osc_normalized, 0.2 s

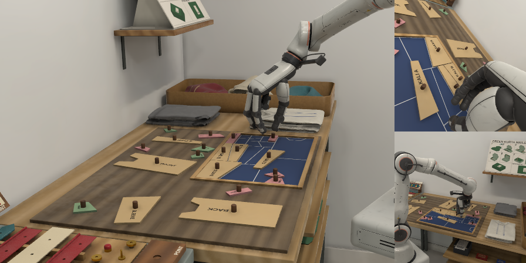R 545 -4 81, 1 -1 -100, 57 82 0, 20, tips 21 46 177, 34 87 179, 9 87 178, -14 58 94, -30 56 84. Base. Camera -323 1276 503, 65 -71 -27, -75 -66 -3

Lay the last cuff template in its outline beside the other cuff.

[-0.134, 0.308, 0.005, -0.004, 0.001, 0.144, 0.70, 0.000, 0.000, 0.000, 0.000, 0.000, 0.000, 0.000, 0.000, 0.000, 0.000, 0.000, 0.000, 0.000, 0.000, 0.000, 0.000, 0.000, 0.000]
